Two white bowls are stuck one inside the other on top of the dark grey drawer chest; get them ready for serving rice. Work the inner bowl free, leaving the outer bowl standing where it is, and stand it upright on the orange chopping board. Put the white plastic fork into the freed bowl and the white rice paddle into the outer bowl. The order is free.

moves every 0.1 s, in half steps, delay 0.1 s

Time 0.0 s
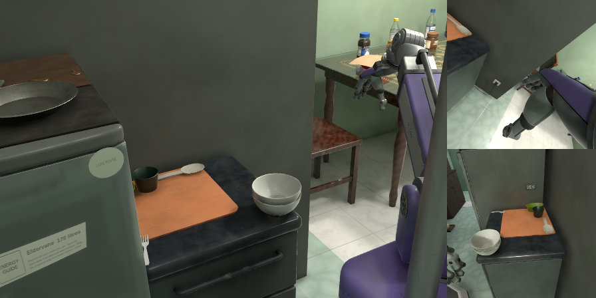C527 R605629583500600500456500590093t515490622i521603619m504605623r487605619l472601598e619589537

hold
R490504497t500504500i500497501m500496500r500496500l500498501
R475512494497504499500t500507500i500494502m500493500r500493500l500495503
R450524492493508498500t500510500i500491503m500490500r500490500l500493504
R428534489490510497500t500510500i500490503m500489500r500490500l500494503
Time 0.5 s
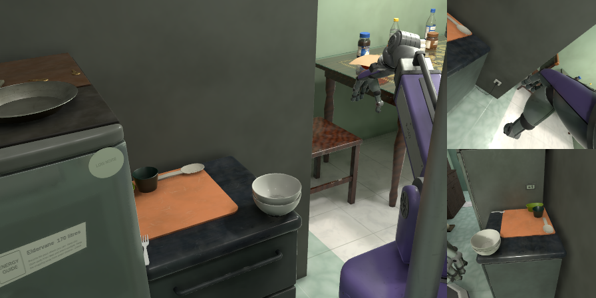C527 R602631582501600499458502591089t515495622i521599620m504600623r488600620l472598600e616590536

R414542486489510498500t500511500i500489502m500489500r500490500l501493503
R407546484489512498500t500511500i500489501m500489500r500489500l501492503
R405546485489512498500t500510500i500489501m500489500r500489500l501491503
R407544484488512496500t500507500i500490500m500489500r500489500l500491503
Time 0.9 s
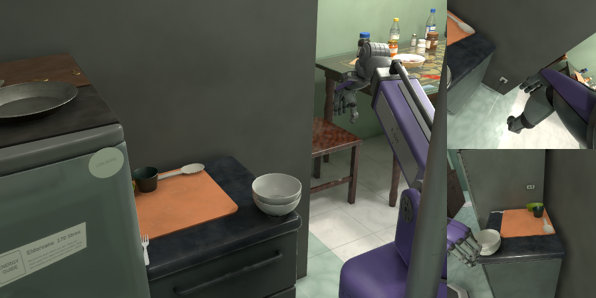C527 R582641579503599489466511593059t515510622i521584623m504584623r488585620l472587605e597597536

R405546485488512496500t500506500i500489500m500489500r500490500l500490502
R405546485487514498500t500505500i500491500m500489500r500489500l500490502
R405546485487514498500t500506500i500493500l500490501
R405546485489512498500t500507500i500494500m500495500r500494500l500492501
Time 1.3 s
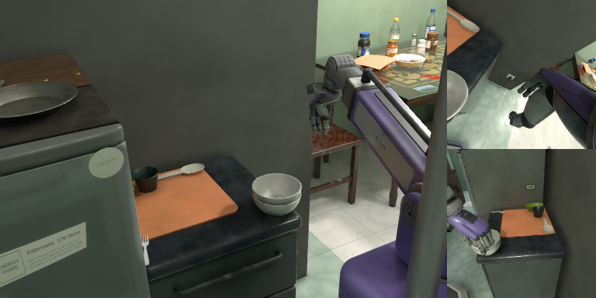C527 R562651576504598480476521595039t515517622i521572623m504571623r488572620l472575608e578603537

R405546485489512498500t500508500i500495500m500496500r500496500
R407548484489512498500t500508500
R412546485489512498500t500505500l500499500
R416542485489512498500t500504499i500498500m500498500
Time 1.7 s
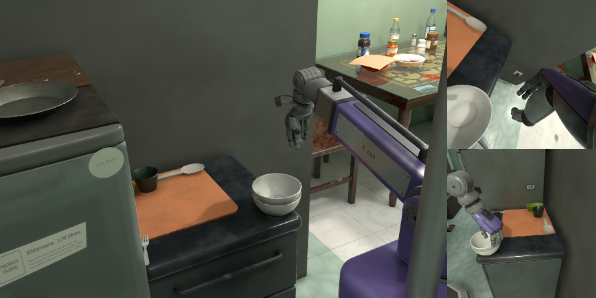C527 R545660573504596472484528595027t515525622i521567623m504567623r488568620l472570608e564608538

R430532489491510499500i500500499m500500499
R450522492494506500500t500501500i500501500m500501500
R475514494496504499500i500501500m500501500
R490504497
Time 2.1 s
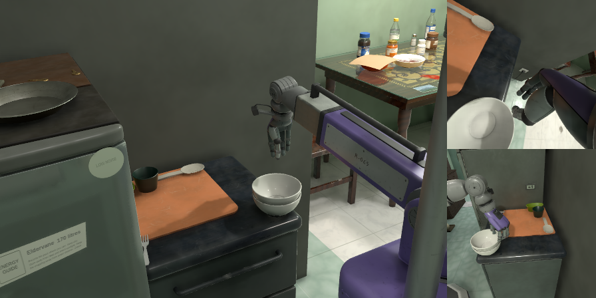C527 R532666571504594466490534594024t515528622i521567623m504567623r488568620l472570608e550613540

hold
hold
hold
hold
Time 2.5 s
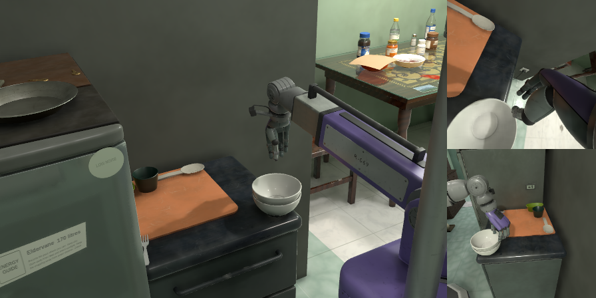C527 R531667570504594466491534593024t515528622i521567623m504567623r488568620l472570608e549613541

hold
R504498499
hold
R504496501
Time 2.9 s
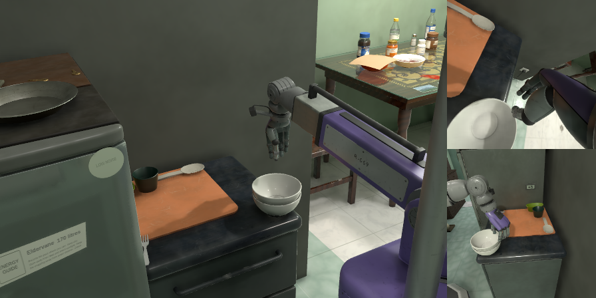C527 R532667570504594466491534593024t515528622i521567623m504567623r488568620l472570608e549613540

hold
R502498499
hold
R501502497t500501500i500499500m500499500r500499500l500501500
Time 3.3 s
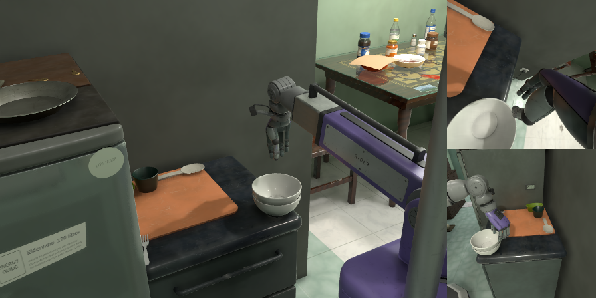C527 R532666570504594466491534593024t515528622i521567623m504567623r488568620l472570608e549613540

R503516497l500499500
R506530492t500502500i500497500m500498500r500497500l500501500
R507542489t500504499m500499500l500497500
R506548487t501514496i500492499m500496499r500497500l500496500
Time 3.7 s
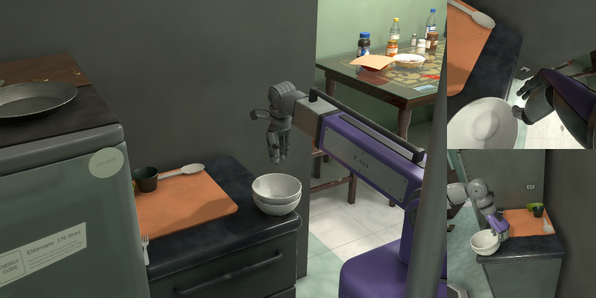C527 R532672569504594466491534593020t515530622i521565623m504566623r488565620l472569608e550618539

R504544488t500502500i500498500m500497500l500499500
R504540488t500506498i500495499m500498499r500498500l500498500
R504532488t501514494i499490497m500495498l500498500
R503526490t500498501i499500500m500501500
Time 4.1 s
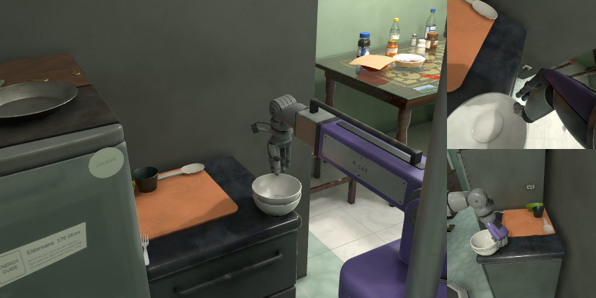C527 R533680567504594466491535593010t516537620i521560622m504563622r488563620l472567608e550624537

R502514495t500501500i500499500m500500501r500496500l501494500
Rt500501500i500498500m500501501r500494500l501494500
Rt499495502i501504501m500500501r500501500l500501500
Rt499495502i501500500m500499500r500498500l500497500
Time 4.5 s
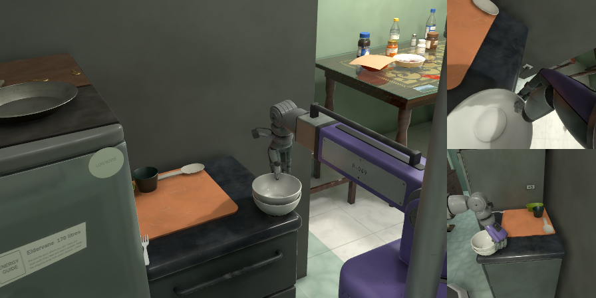C527 R533683566504594466491534593006t516539620i521557622m504562622r488559620l473560608e550627536

Ri500496499m500496500r500495500l500493499
Ri500496499m500495500
Ri500497499r500494499
Ri500501500m500496500
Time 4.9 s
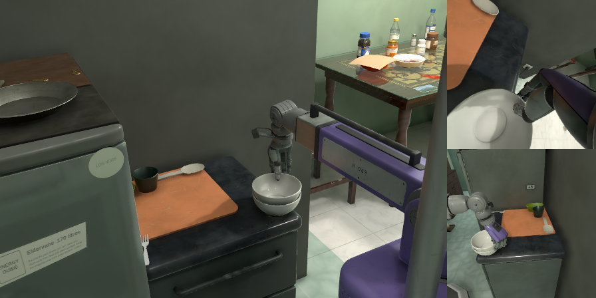C527 R533683566504594466491534593008t515534622i521556621m504558623r488554620l472555607e550627536

Rm500495500r500498500
Ri500507501
Rt500502500m500499500r500502500l500502500
Rt502519493i499496499m500497498
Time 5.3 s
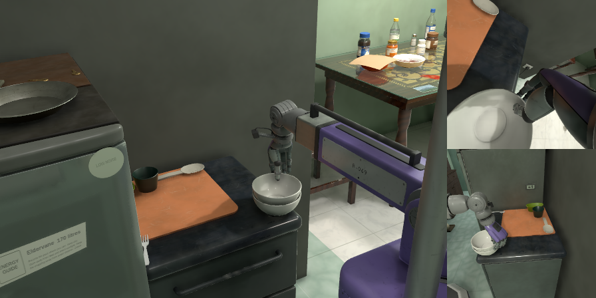C527 R533683566504594466491534593008t515534622i521560622m504554623r488552620l472554607e550627536

Rt505534482i499483495m501492495
Rt506538475i499478492m501489494
Rt505534477i499483493m501486492
Ri499482493m500484491r500499500l500499500
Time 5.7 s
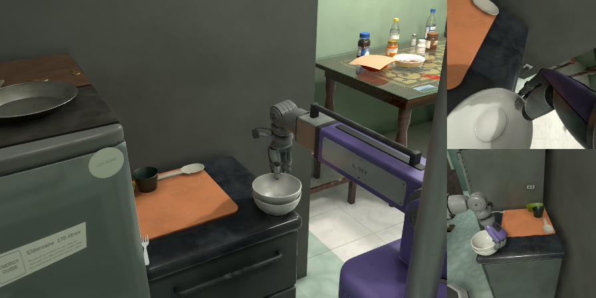C527 R533683566504594466491534594000t516543620i521556621m504555623r488554619l472556607e550627536

Rm501483491
Rt505534478i501481493m501482491r500498500l500498500
hold
hold
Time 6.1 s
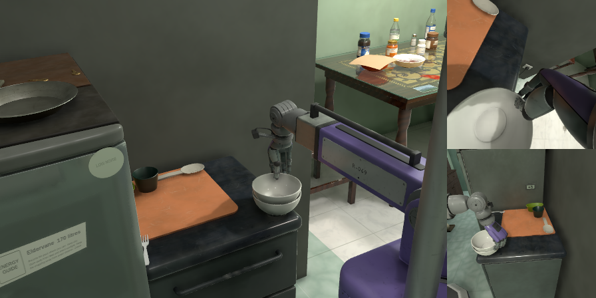C527 R533683566504594466491534594000t517543620i517555621m503554623r488552619l472554607e550627536

hold
R502490499494500500500
R500478500490500501500
R501458502489500500500
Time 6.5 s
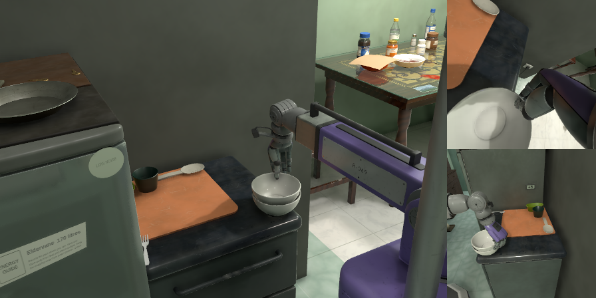C527 R533681566504593463490537592000t517542620i517555621m503554623r488552619l472554607e550625537

R503442501491500499500t503535476
R503432501494500500500
R503430501494500500500
R503438501
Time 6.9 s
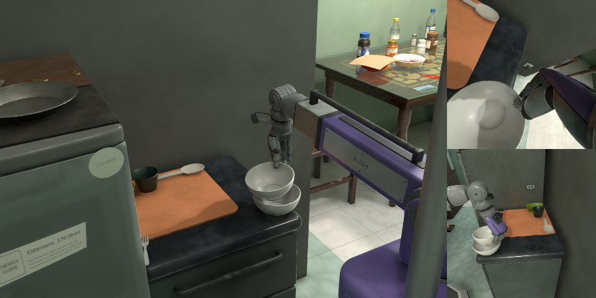C527 R533670566504592460491540591000t520542621i517555621m503552622r488552619l472554607e550618539

R502454499t498536475m502487492
R502472499
Rt497535476i503480492m501493496
Rt496535475m501497499
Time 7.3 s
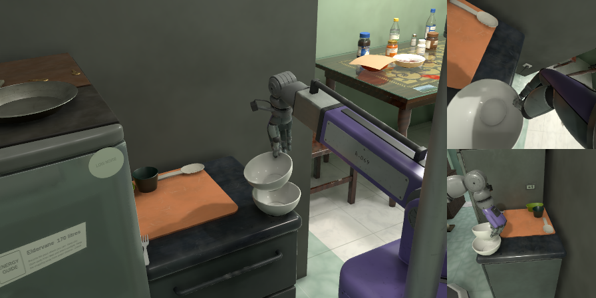C527 R533663566505591459491541591000t520543621i517555621m504546619r488552619l472554607e550610541

hold
R502496499498500501500i501481492
R492498501496502501500t495536475i500482493m500493496
R472498506495504504500
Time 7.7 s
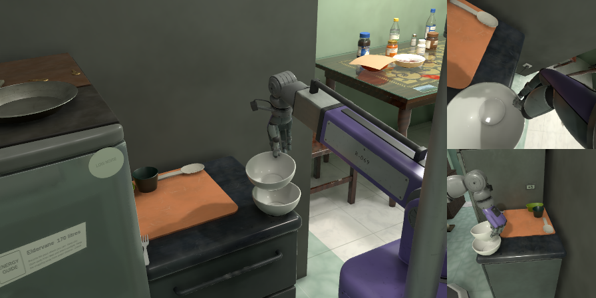C527 R533663566505591459491542590000t520542621i520556621m505548621r488552619l472554607e550610541

R445502511494508506500t495536475i499484494
R421504516491510510500t496537474i496491497m502489494
R402510518490514512500i495494498m503487493
R394512519490514512500i496492497m503486492
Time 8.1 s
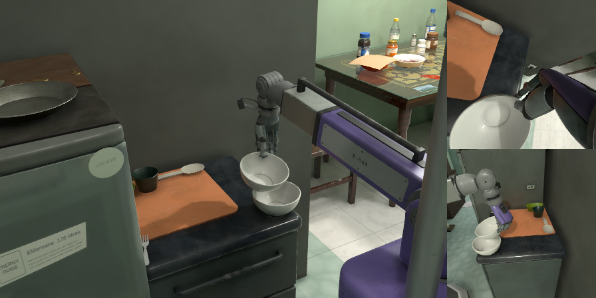C527 R517664569496588453495546588000t514541621i522554621m503552622r488552619l472554607e538611547

R392518519492514513500i498488495
R394522519492516513500
R396528518490516514500i499486495
R397530520490516514500
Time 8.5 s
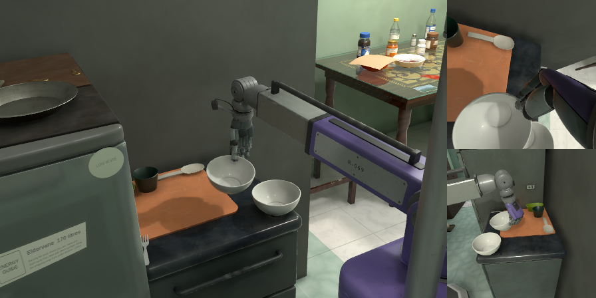C527 R494669573484585449500551586000t514541621i520555621m503552622r488552619l472554607e521615554

R407536518491514512500t502536475i500485494m502485492
R428546513494510508500
R454550508496506508500
R482550502498504505500
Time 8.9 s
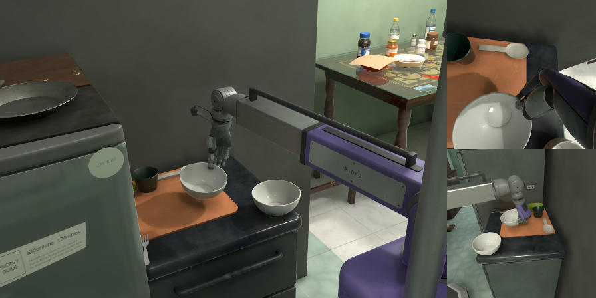C527 R477679576476581447503555584000t513541621i520555621m504552622r488552619l472554607e509624559

R498540501
R504528499
R504516499
hold
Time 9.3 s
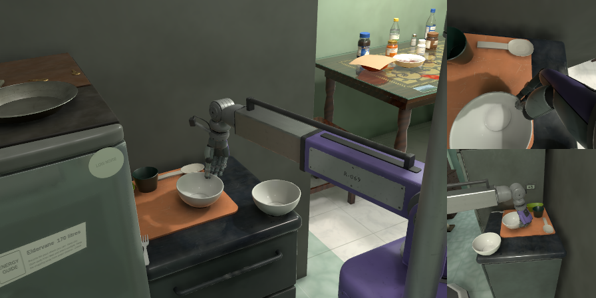C527 R477685576475581447503555583000t514541621i520555621m504552622r488552619l472554607e509629559

Rt500520490i500492498m501492496
Rt500499500i500499500m500501500
Ri500499500r500501500l500501500
R504498499t499500500i500501500
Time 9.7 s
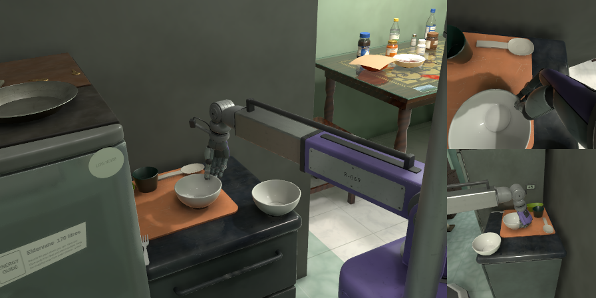C527 R477686576475581447503555583000t515539622i520556621m504552622r488552619l472554607e509630559

Rt499500499m500502500r500502500l500502500
Ri500501500m500502500r500502500
Rt499496499i500504501m500507501r500506500l500505501
R502498499t499491500i500512501m500513501r500507500l500509501
Rt500488500i501514501m500515501r500511500l500512500
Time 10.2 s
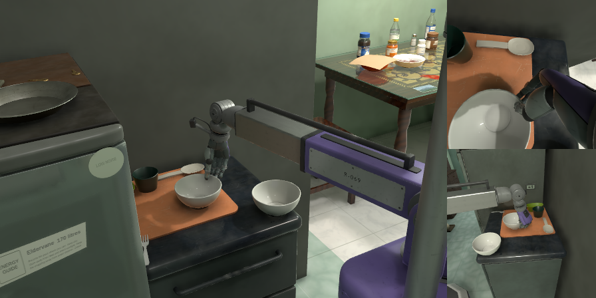C527 R477686576475581447503556583006t514536621i520560622m504554621r488557619l472558608e509631559

Rt501493500i501508500m500518501r500509500l500509500
Rt501497501i501502500m500505501
Rt501500501i501498500m500499501r500503500
Ri500498500
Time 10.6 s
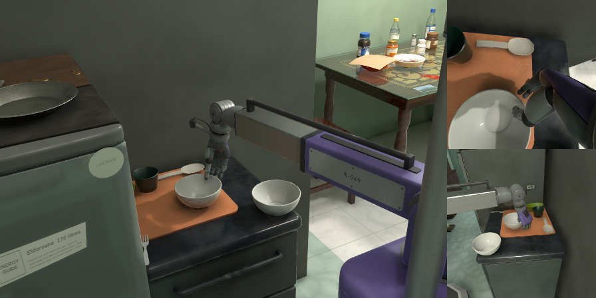C527 R477686576475581447503556583028t515527622i521570623m504570623r487567619l472569608e509631559

Rt500501500i500497500
hold
hold
R504482505
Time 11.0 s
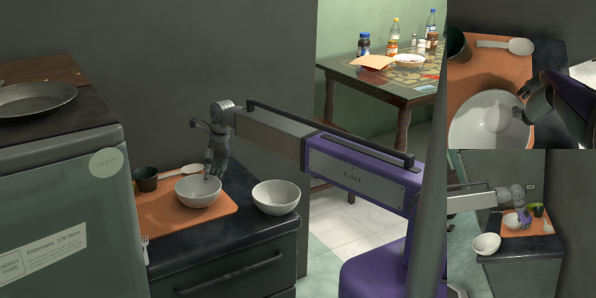C527 R477686576475581447503556583025t515528622i521567623m504567623r487568619l472569608e509631559

R506462511
R510442517
R511434519
R509442518
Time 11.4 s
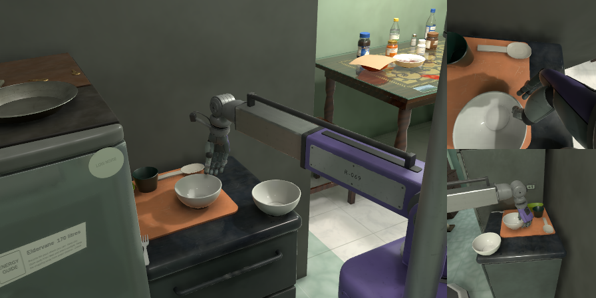C527 R478678579474581447503555583024t515528622i521567623m504567623r487568619l472569608e510622562

R507456513
R505476507
hold
hold
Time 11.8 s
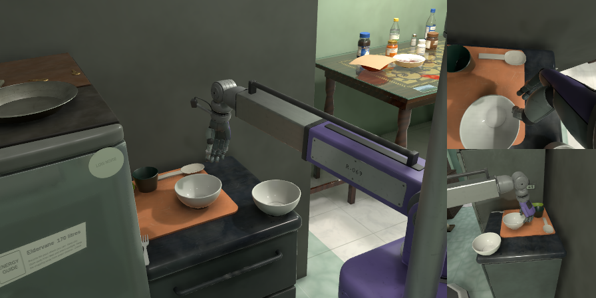C527 R479671581475581447503555583024t515528622i521567623m504567623r487568619l472569608e510618564

hold
Rt500499500i500502500
Rt500491502i499511500m500492496r500496499l501499500
Rt500478503i497524499m501482486r501483491l503489498
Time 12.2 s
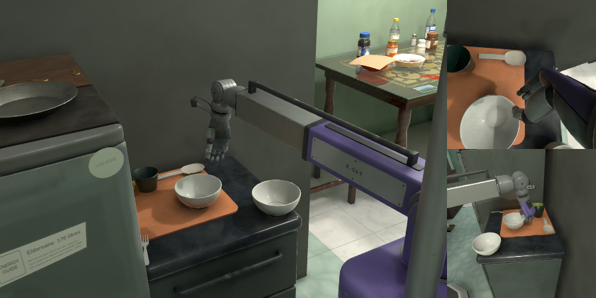C527 R478671581475581447503556583027t515526623i521570624m504566622r487567619l472569608e510618564

Rt500469500i495531496m502474474r502471477l507473487
Rt501471498i496525495m502481473r503471466l508469473
Rt500482497m501489482r502483473l507478468
Rm501495491r501492482l504490479
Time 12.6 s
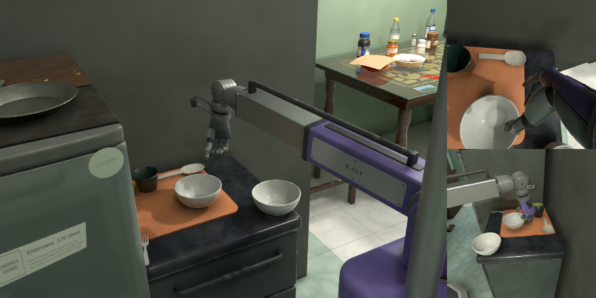C527 R478671581475581447503556583061t515495623i516600620m506541596r490536591l479539590e510618564

Rm500497493r501498493l502497491
Rm500498495r501499495l502499498
R499496490504496501500t500503500i499497501l502499495
R491498476509486501500t500507500i499494502
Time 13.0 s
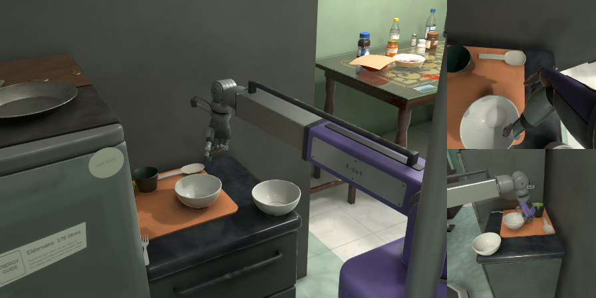C527 R478671581475581447503555583064t515490622i516603619m506537587r492532580l481533575e510618564

R481498460511478500500t500510500i499491503l501500497
R474500450515470501500t500511500i500490503
R472500444517466500500t500510496i500490496
R472500440517466500500t500511489i500489490
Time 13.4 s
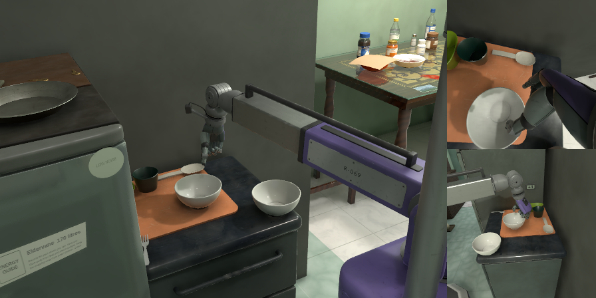C527 R473672571485586452485546588045t515504621i515590622m506536587r492532578l482532571e506618553

R470500441515466501500t500510487i501490485
R470500441516466503500t501509489i502490487
R470500441518464502500t502508493i502490493
R472500440516466503500t501509495i501490497
